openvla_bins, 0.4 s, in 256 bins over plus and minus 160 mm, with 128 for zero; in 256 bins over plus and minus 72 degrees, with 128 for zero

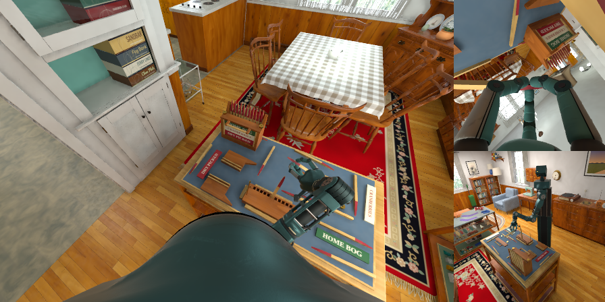R 300 60 694, -19 -47 86, -39 -77 -51, 8, tips 0 -10 151, 9 5 150, -15 9 153. Base. Camera 1679, 0 -59 -81

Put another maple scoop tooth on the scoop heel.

129 140 95 148 123 171 1 128 128 128 128 128 128 128 128 128 128 128 128
